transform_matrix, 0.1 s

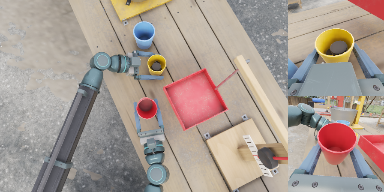R 806 -19 112, 86 49 -12, 49 -87 0, 61. L 980 -12 39, 39 -82 -43, -90 -43 -1, 80. Camera 654 -69 939, 21 8 -97, 34 -94 0
right matrix: 0.107 0.495 0.862 0.806 0.063 -0.869 0.491 -0.019 0.992 0.002 -0.124 0.112; gripper: 0.061
left matrix: 0.174 -0.905 0.389 0.980 -0.392 -0.426 -0.815 -0.012 0.903 -0.011 -0.429 0.039; gripper: 0.080

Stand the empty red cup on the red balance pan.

right gripper: 0.054
left matrix: 0.174 -0.905 0.389 0.977 -0.391 -0.426 -0.816 -0.005 0.904 -0.010 -0.427 0.039
